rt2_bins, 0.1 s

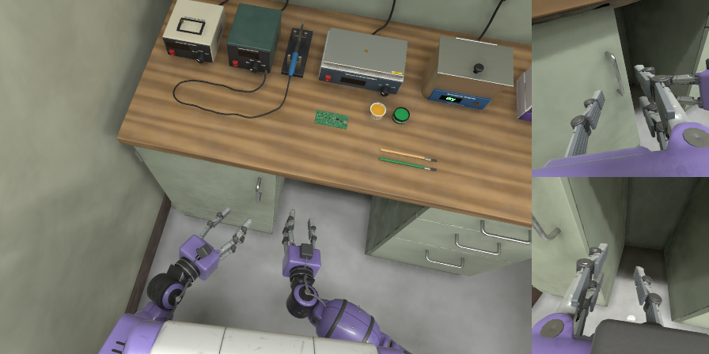R 577 -21 103, 91 16 -40, 9 -98 -17, 51. L 511 156 216, 87 -43 -26, -44 -90 0, 57. Camera 248 15 1244, 37 8 -93, 22 -98 0

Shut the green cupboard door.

1 128 128 128 128 128 128 153 128 128 128 128 128 128 141
